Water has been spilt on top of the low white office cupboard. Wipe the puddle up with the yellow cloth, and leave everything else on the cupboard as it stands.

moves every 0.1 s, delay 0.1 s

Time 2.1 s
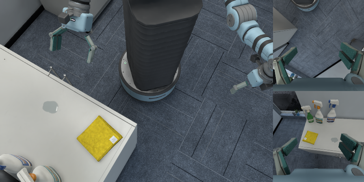C570 R445665342475567430408507539120e408631412 L612713333500600500597500526120e597673389

hold
R500500499
R500499494499499499500
R501497485496498497500
R500496474494496496500
R498497465493496495500
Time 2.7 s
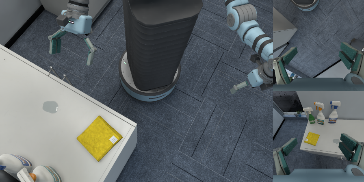C570 R445664336480565427407512535120e407637410 L612712333500600500597500526120e597673389

R494500458491496495500e500542480
R490504453490498495500e503558475
R487512449490499496500
R484523449492501498500
R483537451495503500500
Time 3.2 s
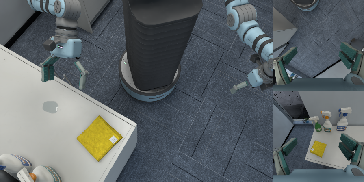C570 R441667314488557418407523529120e408658401 L612712333500600500597500526120e597673389

R485552455499504502500
R492567462503504504500
R502579470507502506500
R513583480511500508500
R524585489513498509500
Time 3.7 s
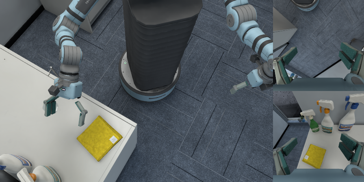C570 R437699294483561422407517533120e427690389 L612713333500600500597500526120e597673389

R533579496514496509500
R537570502514494508500
R536557505512493507500
R531543507510493505500
R523529506507495504500
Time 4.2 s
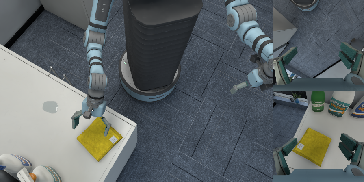C570 R454735293480574436403495525120e453708387 L612713333500600500597500526120e597673389

R512514503504497502500
R505505501
hold
R500500501
hold
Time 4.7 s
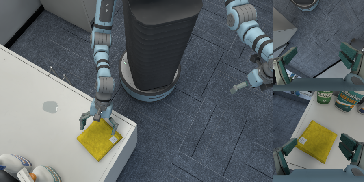C570 R458741294480577439403492521120e460710387 L612713333500600500597500526120e597673389

R500502499500500500482
R499506497
R498514494500500500474
R497524490
R497529489499501499493
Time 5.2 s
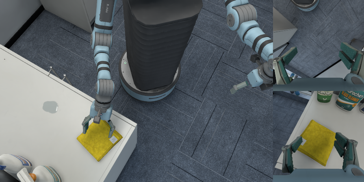C570 R457747291480577439403492521094e461710386 L612713333500600500597500526120e597673389

R498529491
R499523495
R500517498
R500510500
R500505500
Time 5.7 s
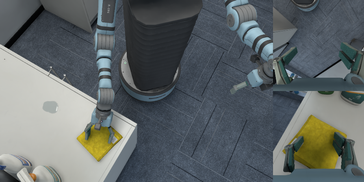C570 R457758288480576439403492522091e464709384 L612713333500600500597500526120e597673389

hold
hold
hold
R500503501501499500490
R500503501501499500490
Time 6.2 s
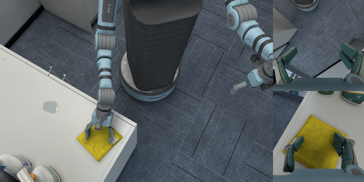C570 R457758288480576438403492522090e464709384 L612712334500600500597500526120e597673389

R500502500501499501490
R499503500501498501490
R499503500501498501490
R499504500501498501490
R499504500501497502490
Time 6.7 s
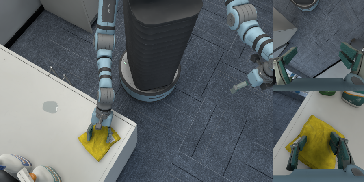C570 R457757288480576438402490519070e464709384 L612712334500600500597500526120e597673389

R499504500502497502490
R499504500502497502490
R499504500502498502490
R499504500501499501490
R499504500501499500490
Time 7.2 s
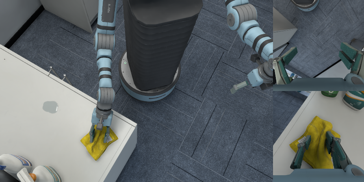C570 R457756288480576438402486514044e464709384 L612712334500600500597500526120e597673389

R499504500501500500490
R500504500501500499490
R501504500501500499490
R500504500500500499490
R500504500500500499490
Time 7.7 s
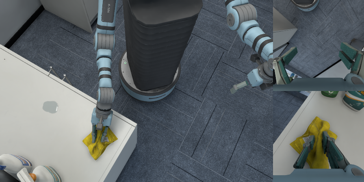C570 R457756288480576439402485514023e464709384 L612712334500600500597500526120e597673389

R500504500501500499491
R500504500501500499492
R501505500501500499495
hold
R500504500
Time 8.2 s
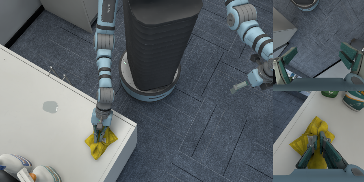C570 R457756288480576439402485514007e464709384 L612712334500600500597500526120e597673389

R500501499500500500500
R498498500
R497494502
R491484506500501499500
R485473510500502499500
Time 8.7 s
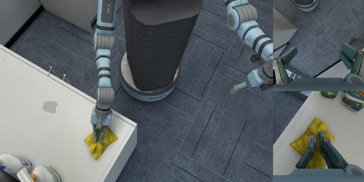C570 R455753289480576439402485514006e462709385 L612713333500600500597500526120e597673389

R474471516501505499500
R465476521501508499500
R458485524501511499500
R455492526501513499500
R454496527501514499500
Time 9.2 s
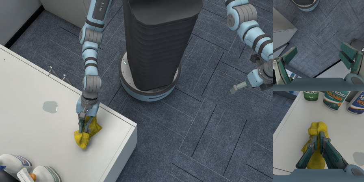C570 R438742300473577443405487528006e445708392 L612713333500600500597500526120e597673389

R454497528501514498500
R455500527501513498500
R458503525501511499500
R463510523501509500500
R469516520501507500500
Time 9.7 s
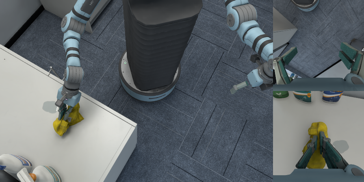C570 R415744313464579450412490547006e428701401 L612712333500600500597500526120e597673389

R476521515501505500500
R481522512
R486520509
R491515507
R496508504
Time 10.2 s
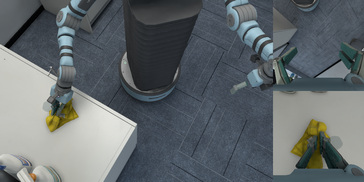C570 R406753318462579452414489550006e425700405 L612713333500600500597500526120e597673389

hold
hold
hold
R499501501
R494501504
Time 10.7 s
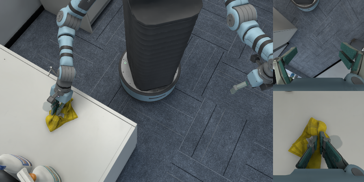C570 R405755318462579452414489550006e425700406 L612713333500600500597500526120e597673389

R487501507
R479501512
R473501515
R471501517
R471501517
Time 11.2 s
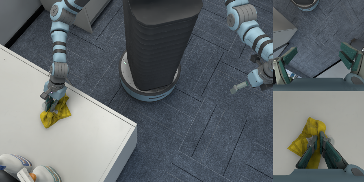C570 R395755324462579452414489550006e418694410 L612713333500600500597500526120e597673389

R471501517
R475501517
R486502518
R499502516
R511501507
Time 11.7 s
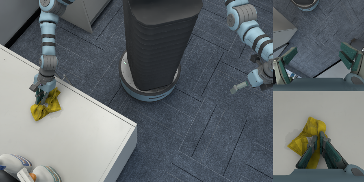C570 R385755333462579451414489550006e411684415 L612713333500600500597500526120e597673389

R520501497
R527502488
R529501484
R530501481
R531501480
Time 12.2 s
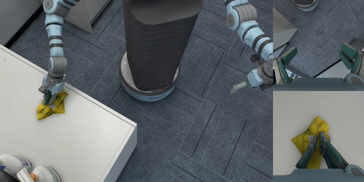C570 R398756328461579453414488551006e417693413 L612712333500600500597500526120e597673389

R531502481
R529502480
R523501478
R513501476
R498502478
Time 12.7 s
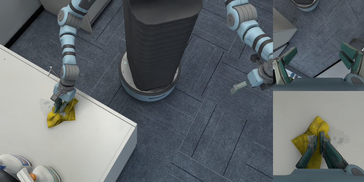C570 R409756318461579453414488550006e428703405 L612712334500600500597500526120e597673389

R485501485
R476501498
R472501510
R470502516
R470502518
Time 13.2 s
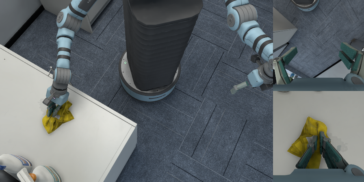C570 R398756318462579452414489550006e424698405 L612713333500600500597500526120e597673389

R471502518
R471502518
R471502517
R473502519
R480502523
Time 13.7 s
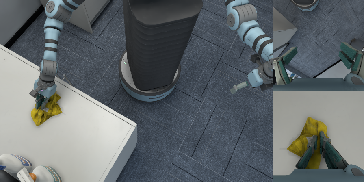C570 R383756327462579452414490550006e415690411 L612713333500600500597500526120e597673389

R491503525
R506502523
R519502517
R527503503
R529502490
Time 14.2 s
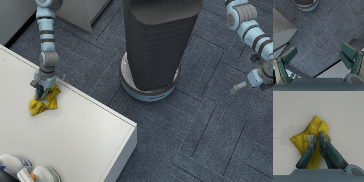C570 R386756337461578452414489550006e409681417 L612712334500600500597500526120e597673389

R531502484
R531502481
R531502480
R530502481
R531502481
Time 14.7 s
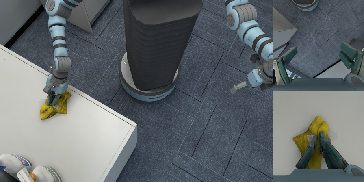C570 R400756329461579453414488550006e416693414 L612712334500600500597500526120e597673389

R531502480
R530502479
R530502479
R529502479
R528502479
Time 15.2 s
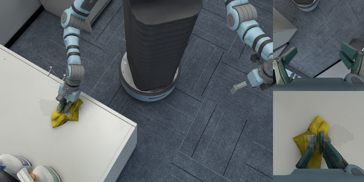C570 R415756320461579453414488550006e429704407 L612712334500600500597500526120e597673389

R522501483
R515501488
hold
R504502497
hold
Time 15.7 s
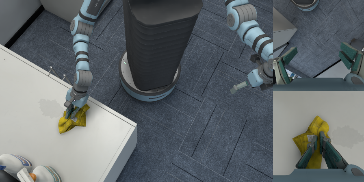C570 R423756314461579452414488550006e438709401 L612712334500600500597500526120e597673389

hold
hold
R502495498
R505488496
R511476490499498499500
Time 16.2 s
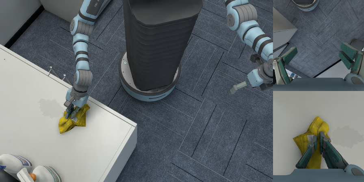C570 R424754314462579452414489550006e438709401 L612713333500600500597500526120e597673389

R519467486499496500500
R529469479499491500500
R539476472498487500500
R544486468498484500500
R543495468498484501500
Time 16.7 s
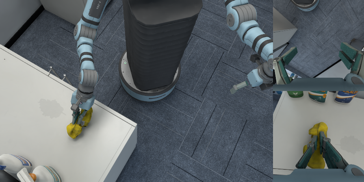C570 R437741304469578446408490538006e443708395 L612712333500600500597500526120e597673389

R540505470498486500500
R534513476498489500500
R527520482498492500500
R521524487
R514521492499498500500
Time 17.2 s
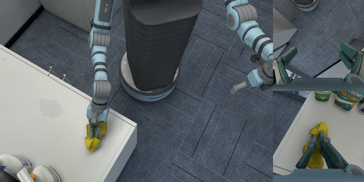C570 R456749291480577439402489519006e460710386 L612713333500600500597500526120e597673389

R508516495
R503508498
R501503500
hold
hold
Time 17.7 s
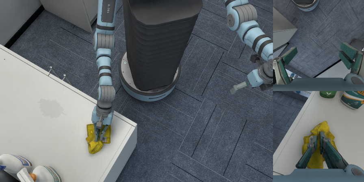C570 R458753290480577439402489518006e463710385 L612713333500600500597500526120e597673389

hold
hold
hold
R500500500500500499540
R500500500500500499540
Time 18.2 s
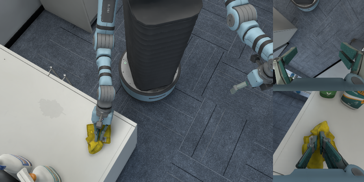C570 R458753290481577439402490518006e463710385 L612713333500600500597500526120e597673389

R500500500500500500540
R500500500500500500540
R500500500500500500534
hold
hold
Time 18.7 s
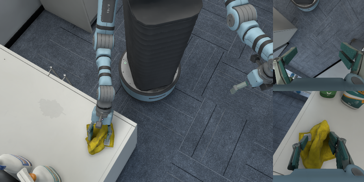C570 R458753289481577439402490518065e463710385 L612713333500600500597500526120e597673389

hold
R500498501500500500506
R500493502
R501484504500500500516
R502472506
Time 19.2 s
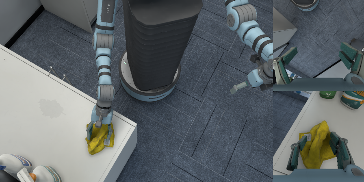C570 R458751290481577439402490518073e463710385 L612713333500600500597500526120e597673389

R503461510500500500525
R505455514
R506453518500500500521
R506458519
R506463517501500500509
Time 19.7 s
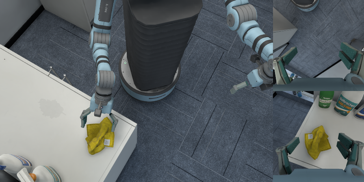C570 R460728298481576438402490518116e458710387 L612713333500600500597500526120e597673389

R504475512501500500500
R502485507
R501493503
hold
hold
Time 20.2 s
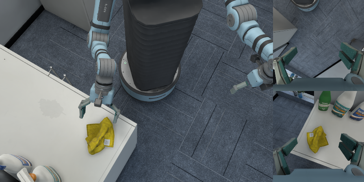C570 R462720302481576438402490518120e457709386 L612713333500600500597500526120e597673389

hold
hold
hold
hold
hold
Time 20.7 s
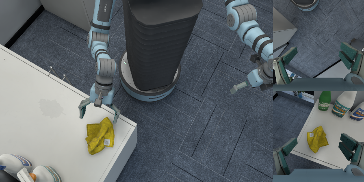C570 R462720302481577439402490518120e457709386 L612713333500600500597500526120e597673389

hold
hold
hold
hold
hold
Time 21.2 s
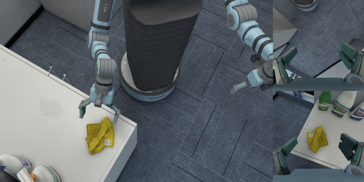C570 R462720302481577439402490518120e457709386 L612713333500600500597500526120e597673389

hold
hold
hold
hold
hold
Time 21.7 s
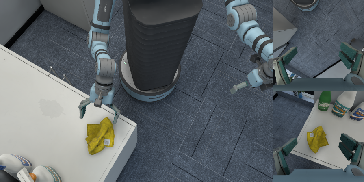C570 R462720302481577439402490518120e457709386 L612713333500600500597500526120e597673389

done
